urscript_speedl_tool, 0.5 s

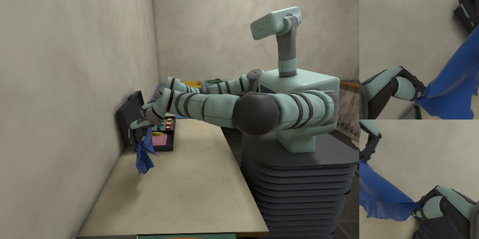R -163 328 779, -16 97 -15, -98 -17 -6, 0, tips 13 35 105, 19 41 105, 4 38 105. L -165 328 594, -17 98 0, 98 17 0, 0, tips 11 -37 104, 18 -42 105, 3 -42 107. Base. Camera 548, -2 38 93, 100 4 0

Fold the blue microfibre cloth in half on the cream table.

speedl(in_tool([-0.007, -0.084, 0.086, 0.00, 0.00, 0.00]), a=5) # right
rq_move(255) # right
set_thumb([0.000, 0.000, 0.000]) # right
set_index([0.000, 0.000, 0.000]) # right
set_middle([0.000, 0.000, 0.000]) # right
speedl(in_tool([-0.001, 0.083, 0.084, 0.00, 0.00, 0.00]), a=5) # left
rq_move(255) # left
set_thumb([0.000, 0.000, 0.000]) # left
set_index([0.000, 0.000, 0.000]) # left
set_middle([0.000, 0.000, 0.000]) # left
set_base([0.000, 0.000, 0.000])
